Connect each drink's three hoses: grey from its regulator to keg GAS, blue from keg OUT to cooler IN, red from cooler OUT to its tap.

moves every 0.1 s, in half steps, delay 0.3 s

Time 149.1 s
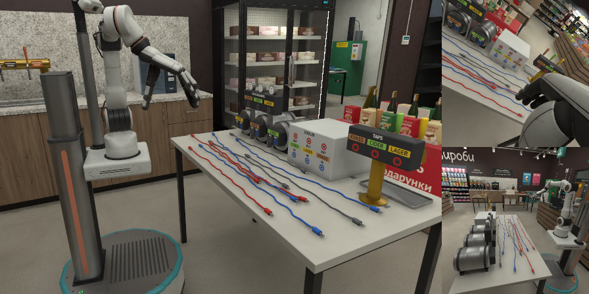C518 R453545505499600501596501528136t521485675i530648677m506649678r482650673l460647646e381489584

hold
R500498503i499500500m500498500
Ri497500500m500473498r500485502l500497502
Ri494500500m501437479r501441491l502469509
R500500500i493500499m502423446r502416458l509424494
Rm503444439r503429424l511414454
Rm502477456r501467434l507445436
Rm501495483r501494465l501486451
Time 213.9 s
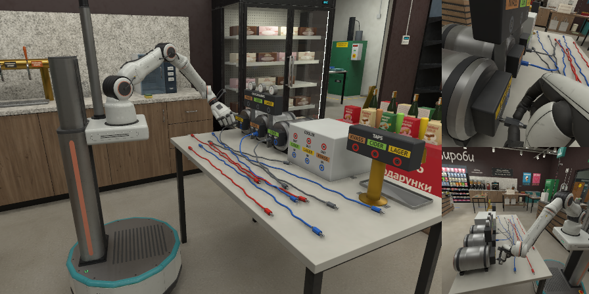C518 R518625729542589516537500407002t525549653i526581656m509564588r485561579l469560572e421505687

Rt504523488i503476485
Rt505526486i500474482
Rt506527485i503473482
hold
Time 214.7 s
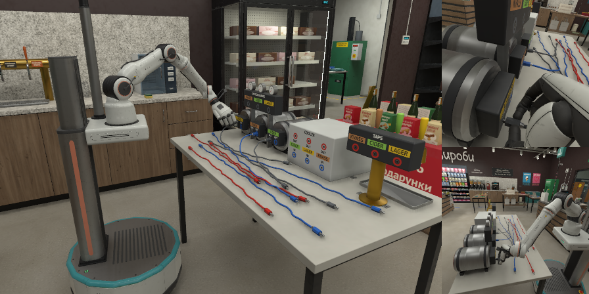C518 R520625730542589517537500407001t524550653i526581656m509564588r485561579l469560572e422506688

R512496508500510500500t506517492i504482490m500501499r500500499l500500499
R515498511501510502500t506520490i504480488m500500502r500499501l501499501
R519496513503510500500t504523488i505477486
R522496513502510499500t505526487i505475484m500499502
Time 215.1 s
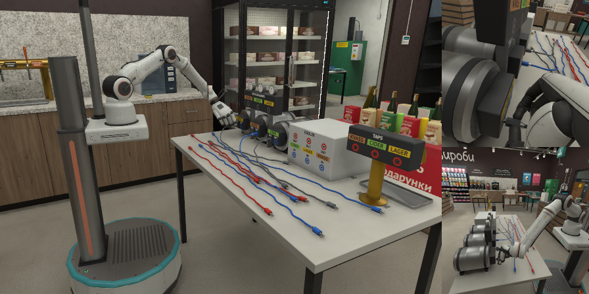C518 R520625730542589515534499406001t523550653i526581656m509565586r485562577l468561570e422508688

Rt506526486i505473483l501500501
Rt508526487
R511496506501494502500
R507498502501490502500
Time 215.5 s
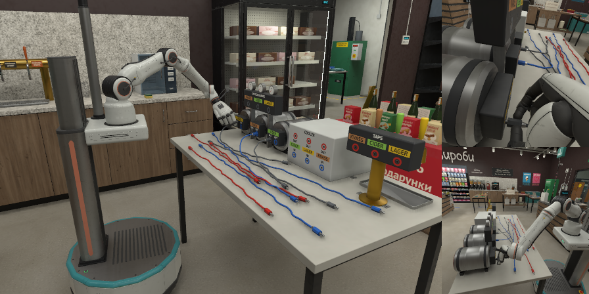C518 R521625731544589511526500403000t519552652i526582655m509564588r486561579l468560571e423513690

R503498500500490500500
R499498498498492501500
R499498498498494501500
hold
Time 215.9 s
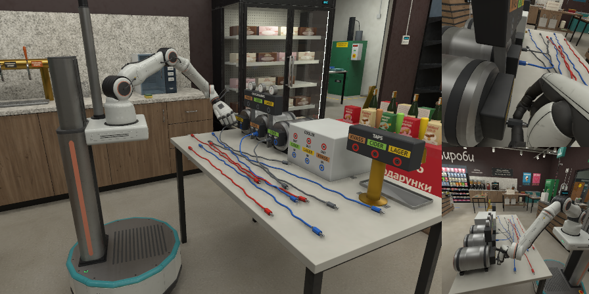C518 R521625731543589514530500405000t520551652i526581655m509564589r486561579l468560572e423510689

R501498502
hold
Rt505519491i503480489
Rt502506498i501494498
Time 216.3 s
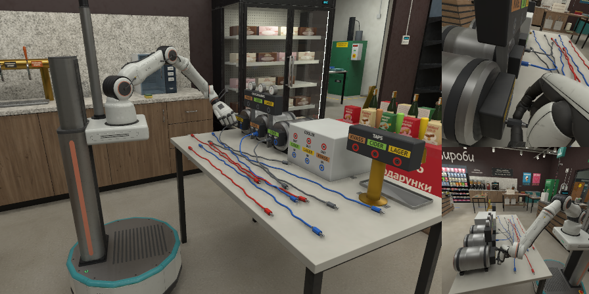C518 R521625730543589514533499405000t520551653i526581655m509564589r486561579l468560572e422509689

Rt500499500i499500500l500500501
Rt500498500i498501500l500500501
Rt500498500i499501500l501500500
Rt501498499i500501499l501500500
Rt500496500i499502499
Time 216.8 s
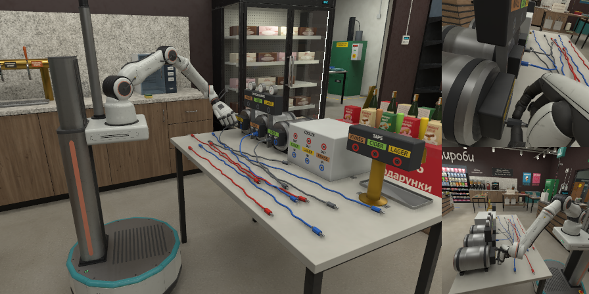C518 R521625731543589514533500406002t520550653i526583656m509564589r486561579l468560572e422509689

Rt500497500i500502499
Rt500499500i500502499
Ri500501500
R496498495t501500501i499501501m500499505r500498503l501498503
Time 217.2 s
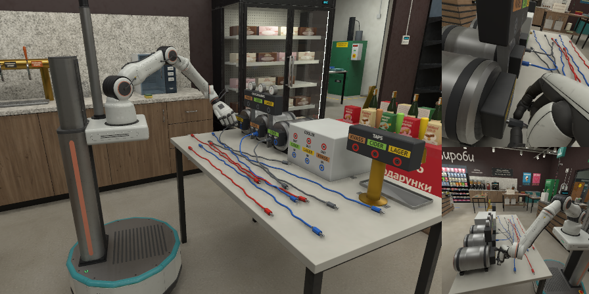C518 R521625731542589514533500406007t520547653i526585656m509564589r486561579l468560572e422509689

R485502489502494499500t502499501i499501501m500498510r500498505l501498504
R474504482503486495500t504503502i500498501m500498516r500496514l502496512
R470506478503484495500t503505502i500496501
R473506481502488496500t502505501
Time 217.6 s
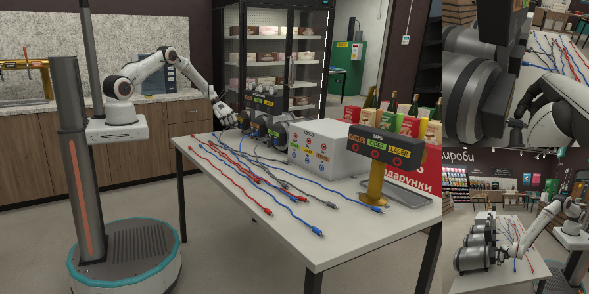C518 R521625731542589514533499406008t520546653i526587655m509564590r486561579l468559573e422509689

R485504489502494499500t501504500i501495500
R495500497t501503500i501494500r500500501
R499498498500500500500t500503500
Rt500503500i500495500
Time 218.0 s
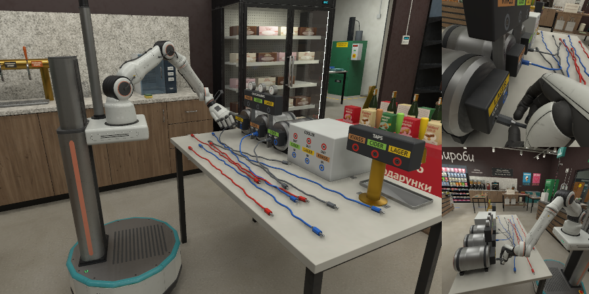C518 R515627727544588521543500410001t524551655i525584657m509561605r486557593l470555584e419501686

R499496496t500504500i500494500
hold
R499494498t500501499i500498499
R500494500t502514492i503486491m500500497r500501498l500501498
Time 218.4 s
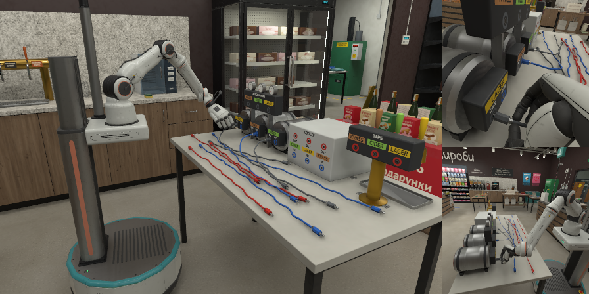C518 R515627728544588521543500410000t524553655i526579658m509561605r486557594l470555585e419501686

R507494502t503525485i505476483m500499495r500500496l501500496
R511496504t505532481i507470479r500500496l501501496
R515496508m500500495r500500496l501501496
R518494511t504530482m500500495r500500496l501501496
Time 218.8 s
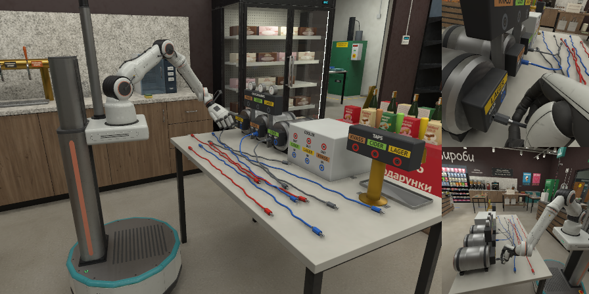C518 R515626727543588521543500410000t525554655i526577657m509562604r486557593l470556584e419501686

R522492513r500501496
R526492515m500500496r500501496l500501497
R530492516m500500496r500501496l500501497
R527492513i506471481m500500496r500501496l500501497
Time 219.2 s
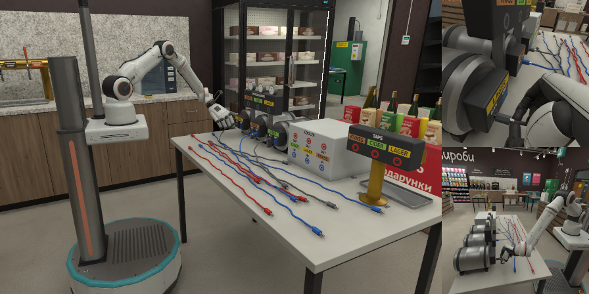C518 R516627728543588521543500410000t525555654i526577656m509561598r486557588l470557579e420502686

R528490511t504529483m500501496r500501496l500501497
R529492509
R529492506m500502498r499502498l500501498
R527492503m500502498l500501499
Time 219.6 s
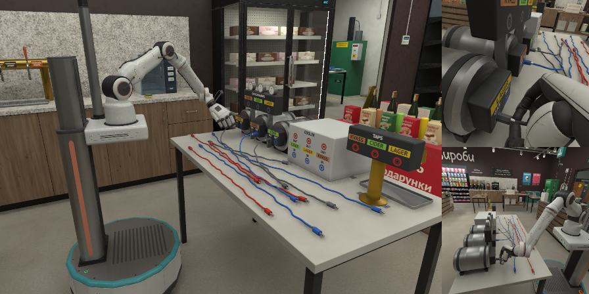C518 R517627729544587521543500410000t525555653i526577656m510561592r486558582l470558575e420503687

R520492501r499502499
R511492501
R504492499
R499494496
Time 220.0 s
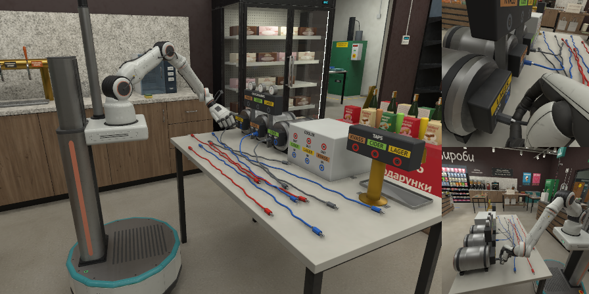C518 R517627729544587521543500410000t524555653i526577656m510564589r486560580l469559572e420503686

hold
R503494497
R503494497
hold
